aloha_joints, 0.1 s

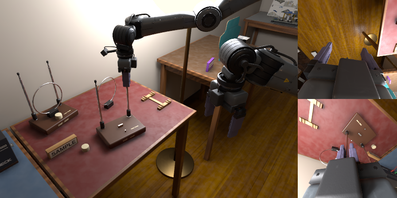R joints 48 23 11 35 -61 -83 -116, 608 -460 227, 0 -1 -100, 45 89 -1, 16. L joints 24 -9 -41 89 23 -114 20, 462 -37 280, 0 0 -100, 0 -100 0, 94. Torso joints 772. Base. Camera 862 321 698, -35 -75 -56, -91 42 0
[0.410, -0.152, -0.709, 1.548, 0.393, -1.985, 0.346, 1.00, 0.840, 0.399, 0.192, 0.615, -1.068, -1.449, -2.031, 0.17, 0.772, 0.000, 0.000, 0.000]

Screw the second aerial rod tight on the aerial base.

[0.411, -0.152, -0.709, 1.548, 0.393, -1.986, 0.346, 1.00, 0.885, 0.427, 0.112, 0.540, -1.119, -1.382, -2.254, 0.00, 0.772, 0.000, 0.000, 0.000]
